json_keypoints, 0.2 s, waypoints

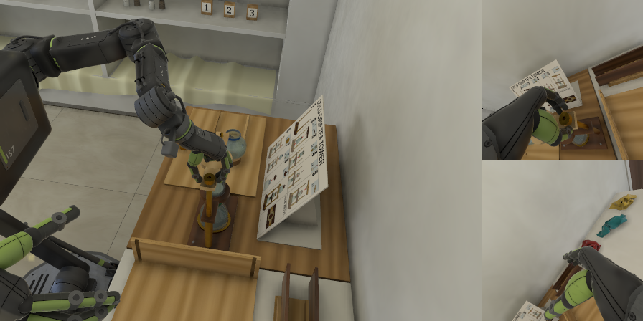R 443 -417 1306, 70 65 -29, 57 -75 -33, 96, tips 15 -12 123, 21 106 124, 4 106 125, -13 107 122, -28 104 102. L 549 -45 1074, 0 0 -100, -97 -24 0, 31, tips 15 -24 124, 24 -70 125, 6 -70 125, -9 -40 66, -21 -39 59. Base. Camera 607 -656 1699, 2 73 -68, 100 4 7
{"right": {"points": [358.4, -495.1, 1340.4, 409.6, -372.9, 1325.3, 475.4, -460.3, 1286.9], "thumb": [14.9, -12.0, 123.1], "index": [21.1, 105.7, 124.2], "middle": [3.9, 106.3, 125.3], "ring": [-12.5, 106.7, 121.6], "little": [-28.2, 104.4, 102.2]}, "left": {"points": [549.0, -44.0, 1194.1, 524.8, -50.7, 1074.0, 574.0, -38.4, 1074.2], "thumb": [15.2, -23.8, 124.1], "index": [24.0, -69.6, 125.1], "middle": [6.0, -69.6, 125.4], "ring": [-9.5, -40.3, 65.8], "little": [-20.9, -38.7, 58.9]}, "base": [0.0, 0.0, 0.000]}

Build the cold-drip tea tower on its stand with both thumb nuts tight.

{"right": {"points": [358.4, -495.6, 1340.3, 409.5, -373.5, 1325.1, 475.4, -460.9, 1286.7], "index": [21.1, 105.6, 124.2], "ring": [-12.6, 106.7, 121.6]}, "left": {"points": [548.7, -45.5, 1193.0, 529.7, -61.8, 1072.9, 567.3, -28.0, 1073.0], "thumb": [15.8, -24.5, 124.1], "index": [24.0, -69.1, 125.1], "middle": [6.0, -69.7, 125.4], "ring": [-9.5, -40.3, 65.9], "little": [-20.9, -39.4, 59.4]}, "base": [0.1, -0.1, 0.000]}
